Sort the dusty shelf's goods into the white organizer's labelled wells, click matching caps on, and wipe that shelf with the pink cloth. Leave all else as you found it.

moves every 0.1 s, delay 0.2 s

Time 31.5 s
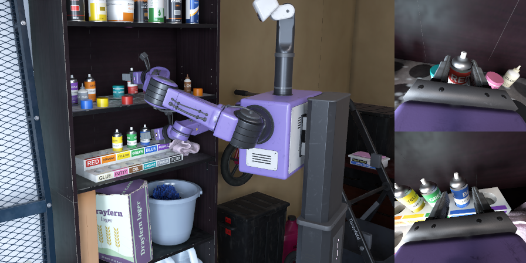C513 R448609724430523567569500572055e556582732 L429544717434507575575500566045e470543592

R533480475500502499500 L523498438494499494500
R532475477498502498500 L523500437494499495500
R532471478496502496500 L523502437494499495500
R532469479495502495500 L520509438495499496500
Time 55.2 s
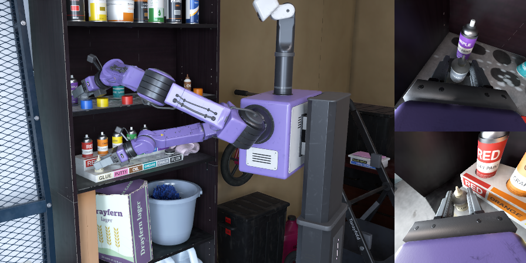C513 R401626663409542492491500600032e532590684 L389556666428542555561500580050e471537563

hold
R501499500 L501499500
R504497500500501499500 L502494499
R509494501500502499500 L506488498
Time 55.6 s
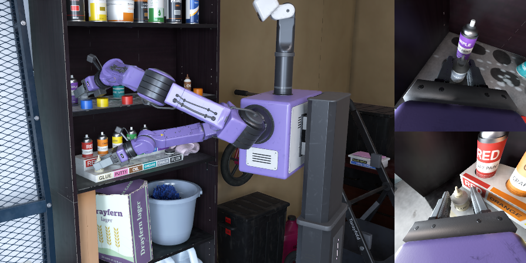C513 R401626663409542492491500600047e532590684 L389556666428543555561500580036e471537563

R521486503500505500500e511513537 L514479495500502501500
R533477505500508501500 L525473493500503501500
R544467507500511502500 L535471490500505500500
R548462507500511502500 L542474487500505500500
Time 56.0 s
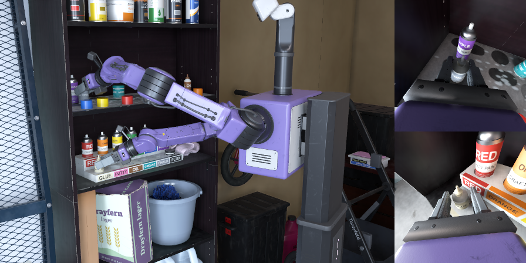C513 R405623663410543495495500600047e535593695 L392552665428542556561500579036e472535560

R550460508500512503500 L547482486499506499500
R550460509500512503500 L549492485499507499500
R550459511501512502500 L550504486499507498500
R550457512501511502500e512481529 L550514488499507498500
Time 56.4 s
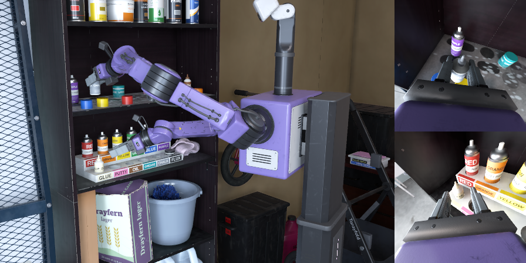C513 R422610666409540508509500600047e542593711 L407543660432542560566500575036e477533550

R549456512501511501500e510477525 L548525491498506498500
R549456512500511501500e509474522 L544532493498506498500
R548456513501512501500e508470520 L539540498498506499500
R548456514501512502500 L535546503499507499500
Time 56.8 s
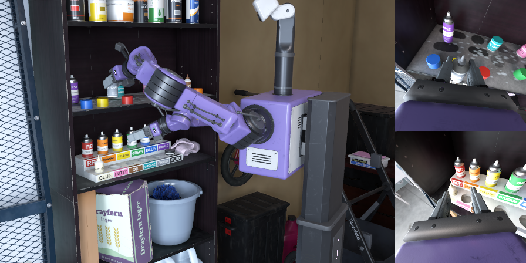C513 R438597669409537519520500598047e546588719 L422547656437544564571500570036e479535541

R547455516501512502500 L531550511500507500500
R544453519501513501500 L528552517501507500500
R537451524501513501500 L525552526501506501500
R528451529501513501500 L522551533502506501500
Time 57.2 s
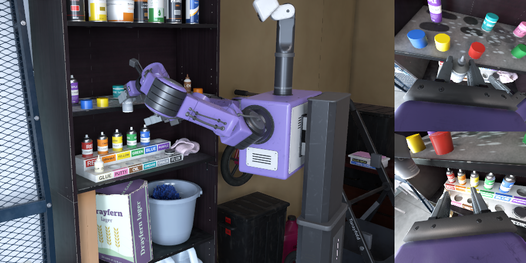C513 R457579675412534533535500594047e550573728 L436564657443545569577500564036e478542537

R515455537501513502500 L520548541502505501500
R504460543501513501500 L518545546503505501500
R495468550501513501500 L517541549503504502500
R490473553502512502500 L515540550503504502500
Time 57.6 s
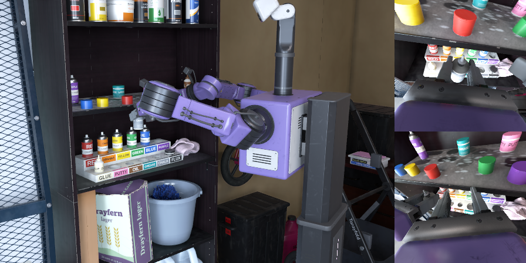C513 R466564683417532545547500588047e553563730 L443580667447543573581500559036e473543544

R487478556502511502500 L515539550502503502500
R485480557502510502500e507502506 L514539551502503501500
R484482559501511502500e505505505 L514537552501504501500
R484485558501511502500 L513536553501504500500
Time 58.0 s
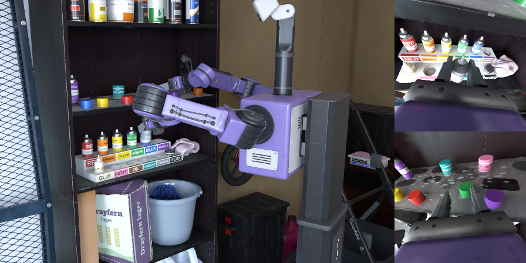C513 R462553704425530558561500579047e558558734 L449596687450540577584500555036e466549568

R485486556502510502500 L511533552500504500500
R487488551502509501500 L508529549499503499500
R490490542502507501500 L505522541498503499500
R492492531501506501500 L504515532498502499500
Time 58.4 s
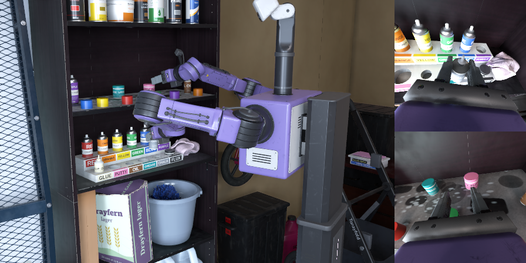C513 R457549722431528567570500572047e558559734 L453608703453539579586500551036e465555583

R495494519 L502509520
R497496510 L501504511499501500500
hold
R500499501
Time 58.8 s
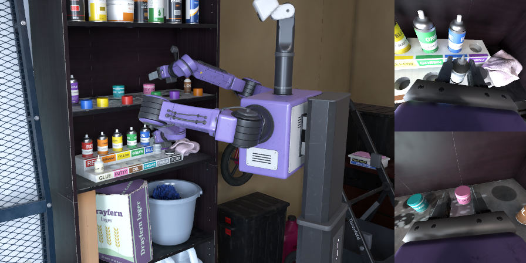C513 R454546736437526573575500566047e558559734 L455615716456542579587500549036e467560596

hold
hold
R495506506500501500524 L500504500
R489512513 L500509500
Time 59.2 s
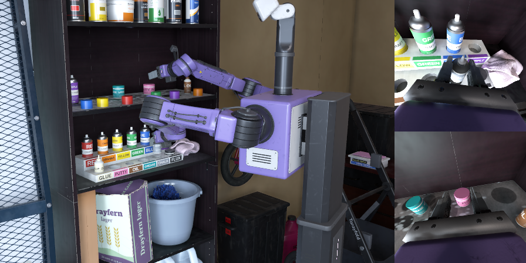C513 R454545736436526573575500566047e558559734 L455615717457542580588500548036e467560596

R482521521 L500513500
R479524524 L499513500
R480523523 L499512500
R484518519 L500512500
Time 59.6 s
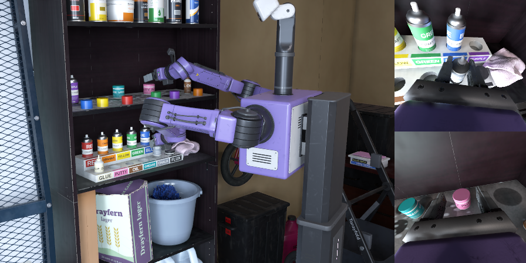C513 R450550741437526573576500565071e557561734 L455618717456542580588500548036e467562597

R490512513 L501513499
R494507507 L501512499
L501511499
L500508500
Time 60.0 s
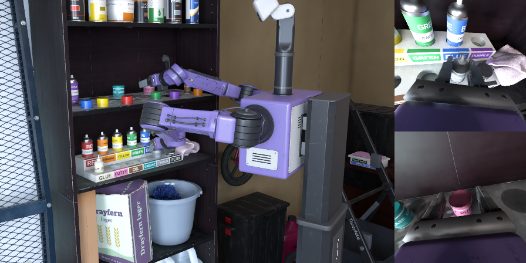C513 R444556748437526573576500565071e555566732 L455623717456542580588500548036e467565597

L500505500
hold
hold
hold
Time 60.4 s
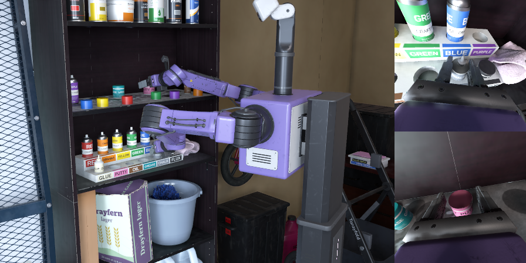C513 R444556748437526573576500565071e555566732 L455626717457542580588500548036e467567598

R500500500500500500460 L500500500500499500515
R500500500500500500460
R500500500500500500460
R500500500500500501490
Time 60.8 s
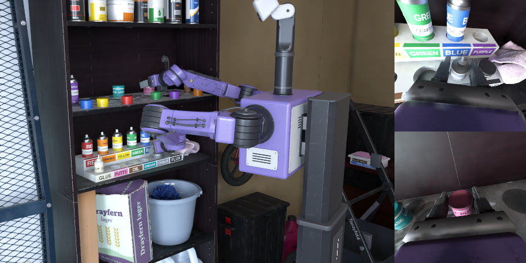C513 R444556748437526573576500565050e555566732 L455626717456542579587500548051e467567598

R501499499500500500490 L500499499
R502495497500500500490 L501497497
R504490492500499500500 L502494493
R508486482500498500500e502497501 L504487486501500500500
R513484471500497500500 L506479478
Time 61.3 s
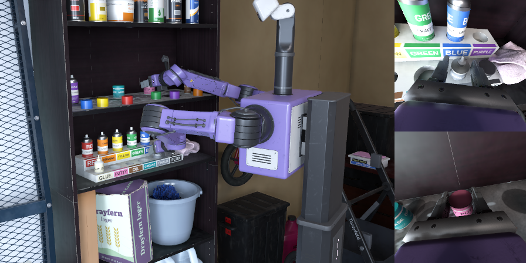C513 R444556748437526573576500565050e555566732 L455625716456542579587500549051e467567598

R518481460499496499500 L504470469501499501500
R521478452499496499500 L500465463501498501500
R524479446499495499500 L494462458501496501500
R526482442499495499500 L490461456501495501500
